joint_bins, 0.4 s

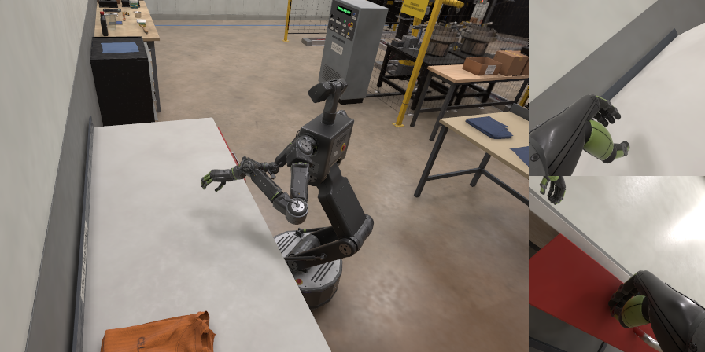R joints 48 18 -109 63 -103 -55 167, 499 64 734, 58 69 -44, 28 34 90, 0, tips 13 41 123, 22 49 125, 4 50 125, -12 50 122, -27 53 109. L joints -56 50 60 139 28 -61 53, 324 518 960, 35 23 -91, -75 -51 -42, 43, tips 15 -18 124, 21 -76 125, 4 -76 125, -12 -76 121, -28 -79 109. Torso joints 384. Base. Camera -594 1521 2001, 43 -69 -58, -81 -58 8

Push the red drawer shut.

129 121 129 119 128 129 131 0 128 128 128 128 128 128 128 128 128 128 128 128 128 128 128 128 128 128 128 128 128 128 116 128 128 128 128 128 128 128 128 128 128 128 128 128 128 128 128 128 128 128
